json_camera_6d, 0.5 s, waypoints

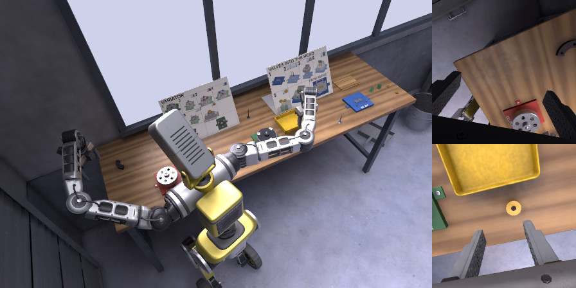R 486 -121 1678, 8 64 77, 91 -36 21, 51. L -568 107 1393, 9 64 77, 21 -77 61, 110. Base. Camera 1371, -9 -63 -77
{"right": {"position": [0.486, -0.121, 1.678], "rotation": [-0.408, -0.680, 0.609, 0.909, -0.361, 0.206], "gripper": 0.051}, "left": {"position": [-0.568, 0.107, 1.393], "rotation": [-0.974, -0.102, 0.201, 0.206, -0.766, 0.610], "gripper": 0.110}, "base": [0.000, 0.000, 0.000]}

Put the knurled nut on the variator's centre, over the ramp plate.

{"right": {"position": [0.508, -0.087, 1.728], "rotation": [-0.409, -0.679, 0.609, 0.908, -0.368, 0.199], "gripper": 0.051}, "left": {"position": [-0.568, 0.107, 1.393], "rotation": [-0.974, -0.101, 0.202, 0.206, -0.765, 0.610], "gripper": 0.110}, "base": [0.000, 0.000, 0.000]}
